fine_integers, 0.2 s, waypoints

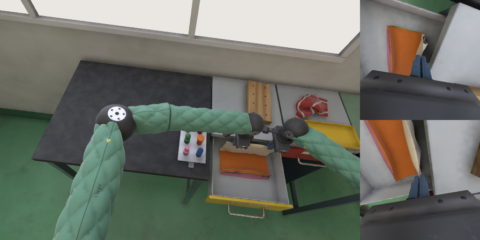R 758 -389 851, 7 0 -100, 100 0 7, 2. L 759 -220 851, 7 0 -100, 100 0 7, 2. Base. Camera 338 76 1709, 51 -2 -86, 8 -99 7
75815,-38928,85126,21881,21840,687,194,75873,-21968,85075,21896,21827,688,203,0,0,0

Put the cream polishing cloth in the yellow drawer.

74608,-38939,83852,21602,21554,1405,0,74782,-21966,83820,21659,21584,1303,0,7,5,3
